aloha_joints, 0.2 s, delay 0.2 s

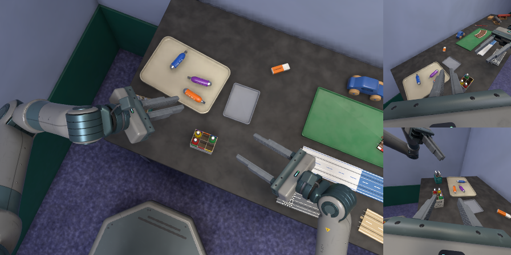R joints 21 39 -8 117 -87 75 -34, 555 -172 157, 25 86 -44, 95 -30 -5, 68. L joints 50 33 -40 137 -133 87 38, 575 58 228, 60 -53 -60, -62 -78 6, 17. Torso joints 679. Camera 366 -73 1050, 20 8 -98, 38 -92 0
[0.872, 0.574, -0.707, 2.399, -2.318, 1.525, 0.661, 0.13, 0.372, 0.686, -0.138, 2.046, -1.522, 1.305, -0.600, 0.53, 0.679]

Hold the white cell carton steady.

[0.995, 0.363, -1.058, 2.400, -2.488, 1.813, 0.994, 0.13, 0.521, 0.618, -0.357, 1.924, -1.554, 1.467, -0.784, 0.53, 0.679]
